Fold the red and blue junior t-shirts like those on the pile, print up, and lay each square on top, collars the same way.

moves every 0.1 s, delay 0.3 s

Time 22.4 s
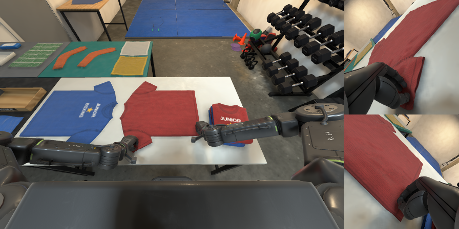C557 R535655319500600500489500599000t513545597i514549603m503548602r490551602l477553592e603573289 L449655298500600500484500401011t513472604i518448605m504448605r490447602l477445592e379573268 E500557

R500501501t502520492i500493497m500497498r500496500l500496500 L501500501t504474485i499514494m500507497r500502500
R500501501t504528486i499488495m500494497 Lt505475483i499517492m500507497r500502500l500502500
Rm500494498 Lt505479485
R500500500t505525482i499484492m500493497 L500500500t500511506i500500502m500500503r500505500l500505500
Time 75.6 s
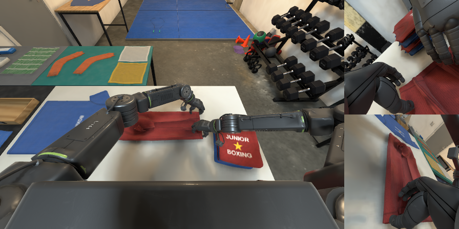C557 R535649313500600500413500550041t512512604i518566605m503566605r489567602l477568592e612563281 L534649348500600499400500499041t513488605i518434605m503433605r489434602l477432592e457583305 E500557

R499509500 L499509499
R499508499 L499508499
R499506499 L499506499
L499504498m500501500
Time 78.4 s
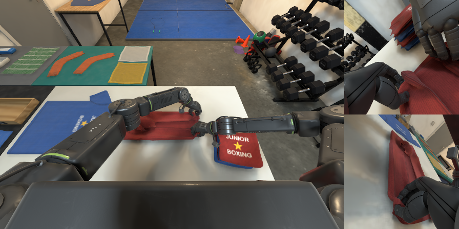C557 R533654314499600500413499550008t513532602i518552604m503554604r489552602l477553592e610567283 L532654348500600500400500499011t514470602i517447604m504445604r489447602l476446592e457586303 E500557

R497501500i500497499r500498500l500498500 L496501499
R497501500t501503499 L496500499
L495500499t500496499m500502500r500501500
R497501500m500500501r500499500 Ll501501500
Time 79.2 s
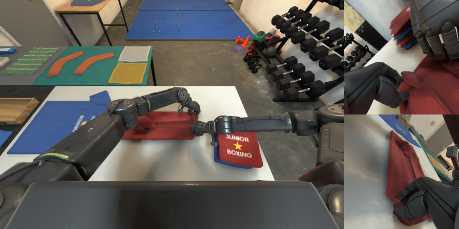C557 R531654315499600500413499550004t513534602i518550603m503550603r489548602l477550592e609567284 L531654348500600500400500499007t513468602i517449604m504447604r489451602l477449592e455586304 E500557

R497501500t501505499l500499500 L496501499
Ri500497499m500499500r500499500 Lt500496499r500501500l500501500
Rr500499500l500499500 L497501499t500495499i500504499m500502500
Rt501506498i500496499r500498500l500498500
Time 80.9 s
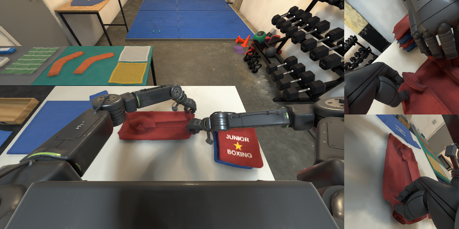C557 R525647315503600500413503550001t513535603i517548605m503549604r489545602l476547592e606565288 L524647348504600500400504499004t513467603i518451605m504450605r489453602l477452592e443583306 E500557

R495494499500499499500t501506498m500498499 L495494499500500499500
R497497499t501507498 Li499505498r500501500
Rm501497499r500499500l500499500 Li499506498l500501500
Ri499495498 Lt500492497
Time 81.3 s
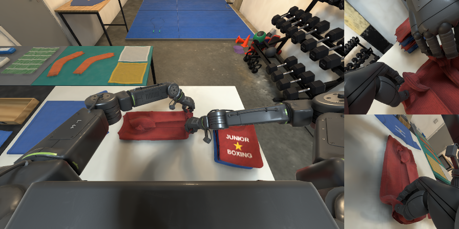C557 R523644315505600500413504550001t513535603i518548605m503548605r489544602l477546592e605563290 L521644348505600500400505499004t514467603i518451605m504451604r489454603l477453592e440582306 E500557

Ri499494498
Rm500497499r500499500l500499500
Rt501508497
R498498499 L497498499
R496496499500501499500 L495496499500500499500
R493492498 L492492500
R490490498500500498500 L490489500500500498500
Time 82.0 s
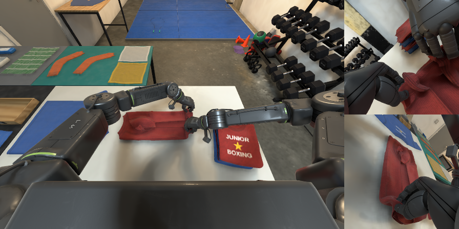C557 R522644315505600500413504549000t513535603i517548605m504548605r489543602l477545592e604563290 L521644348505600500400505499004t513467603i517451605m504451604r489454603l477454592e439582306 E500557

R487487498500500498500 L488487500500501497500
R486486498500500497500 L486485500500500496500
R484484498500500497500 L484484500500500496500
R483482498500500497500 L483483500500500496500
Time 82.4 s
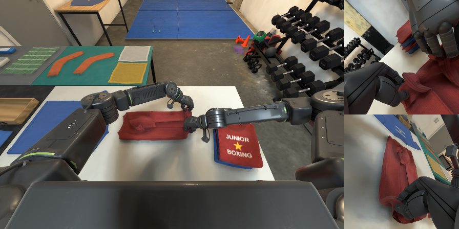C557 R520642315506600500413505550000t513535603i517548605m504548605r489543602l477544592e603562292 L519642348507600500400507499004t513467603i517451605m504451604r489454603l477454592e436581306 E500557

R482481498500500496500 L482482500500500496500
R482481497 L482480500500500496500
R481480497501500496500 L481480500500500496500
R481480497500500496500 L481480500500500496500
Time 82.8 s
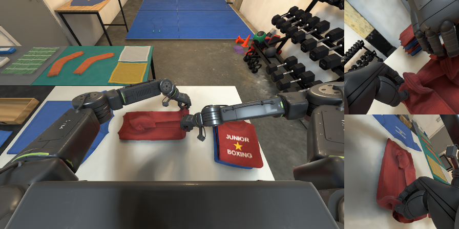C557 R516637315510600500414508550000t513535603i517548605m504548605r489543602l477544592e599559296 L514637348511599500401511499004t513467603i517451605m504451604r489454603l477454592e429580305 E500557

R481480497500500496500 L481480500500500495500
R482481498500500497500 L482481500500500495500
R483482498500500497500 L482481500500500496500
R483482498500500497500e480486511 L483482500500500496500e485494497
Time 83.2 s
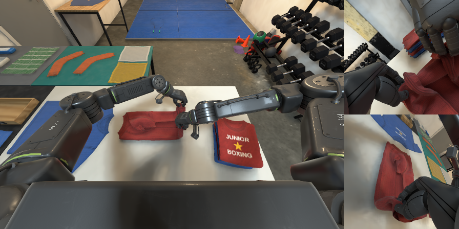C557 R510630314514599500414512550000t513535603i517548605m504548605r489543602l477544592e593556300 L509630349516599500401516499004t513467603i517451605m504451604r489454603l477454592e422579303 E500557

R484483497500500497500e482487511 L485483500
R486485497500500497500e482486509 L486485500500500497500
R488487498 L489487500500500497500
R490489498500500498500 L490489500
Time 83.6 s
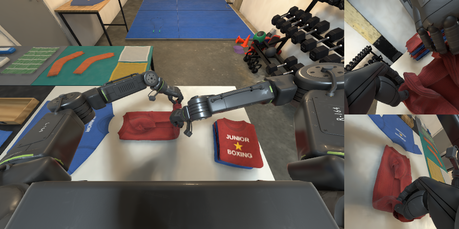C557 R504624314518598500415515550000t513535603i517548605m504548605r489543602l477544592e587552304 L503624349521598500402521499004t513467603i517451605m504451604r489454603l477454592e416577301 E500557

R493492499 L493492500500500498500
L496495499
R499498499
hold
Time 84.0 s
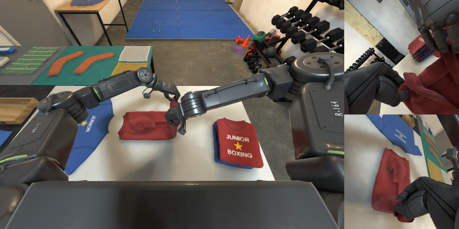C557 R501620313520598500415518550000t513535603i517548605m504547605r489543602l477544592e583548306 L500620349524597500403524499003t513467603i517451605m504451604r489454603l477454592e413576300 E500557

hold
hold
hold
hold
R501500499 L501500499
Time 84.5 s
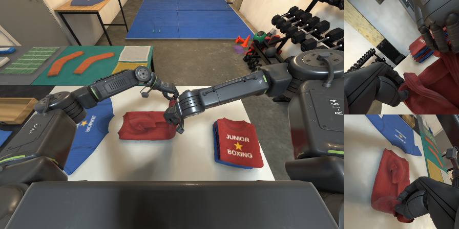C557 R500619313521598500415518550000t513535603i517548605m504547605r489543602l477544592e582548306 L499619349524597500403524499003t513467603i517451605m504451604r489454603l477454592e413576300 E500557

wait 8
R497496498 L497496499500500499500
R493493498501500499500 L493492499500500498500
R488488498501500498500 L488488499500500496500
R485486498500500497500 L485485499500500495500
R483484498500500497500 L483484500500500494500
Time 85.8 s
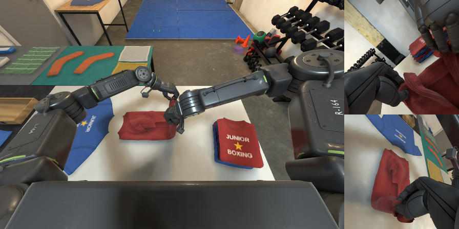C557 R500619313521598500415518550000t513535603i517548605m504547605r489543602l477544592e582547306 L499619349525597500403525499003t513467603i517451605m504451604r489454603l477454592e412576300 E500557

R483483498500500497500 L483484499500500495500
R486485498 L485485499500500495500
R488487498500500498500 L488488499500500496500
R493492498 L493492499
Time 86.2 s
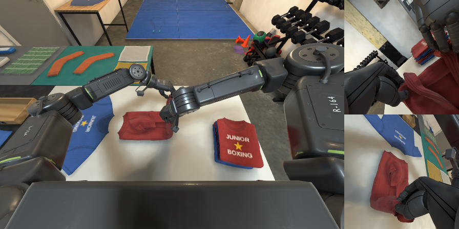C557 R495615313524597500416520550000t513535603i517548605m504547605r489543602l477544592e576544309 L494615349530595500405530499003t513467603i517451605m504451604r489454603l477454592e408576297 E500557

L497496499
hold
hold
hold
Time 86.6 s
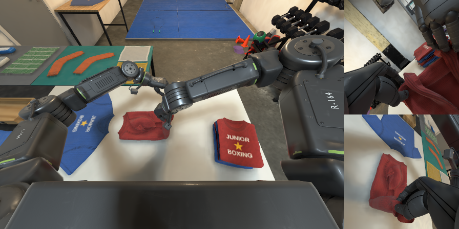C557 R492611313526597500416522550000t513535603i517548605m504547605r489543602l477544592e572542310 L491611349534594500406534499003t513467603i517451605m504451604r489454603l477454592e405576296 E500557

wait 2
B500504500
B500515500
B500530500
B500543499
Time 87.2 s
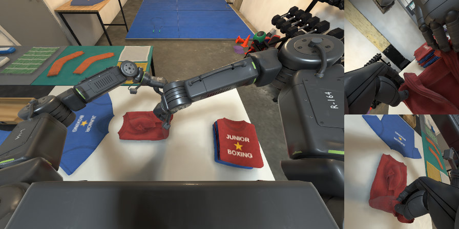C557 R491611313526597500416522550000t513535603i517548605m504547605r489543602l477544592e572542309 L490611349534594500406534499003t513467603i517451605m504451604r489454603l477454592e405576296 E500557

B500551499
B500553500
B500548500
B500538500
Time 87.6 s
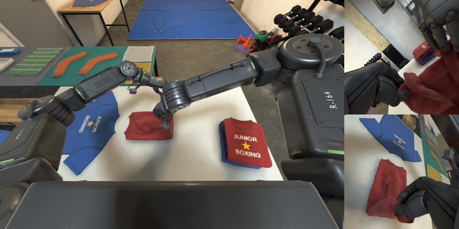C557 R491611313526597500416522550000t513535603i517548605m504547605r489543602l477544592e571542310 L490611349534594500406534499003t513467603i517451605m504451604r489454603l477454592e404576295 E500557

B500523500
hold
hold
hold
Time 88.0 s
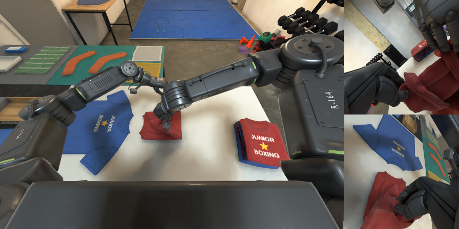C557 R493611313526596500416523550000t513535603i517548605m504547605r489543602l477544592e575542309 L491611349535594500406535499003t513467603i517451605m504451604r489454603l477454592e408576296 E500557

L500499499
hold
hold
hold
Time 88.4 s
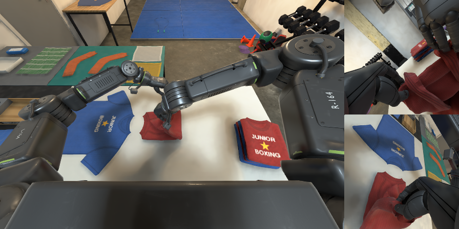C557 R491611313525597500416522550000t513535603i517548605m504547605r489543602l477544592e571542309 L490611349534594500406534499003t513467603i517451605m504451604r489454603l477454592e404576296 E500557

hold
hold
hold
hold
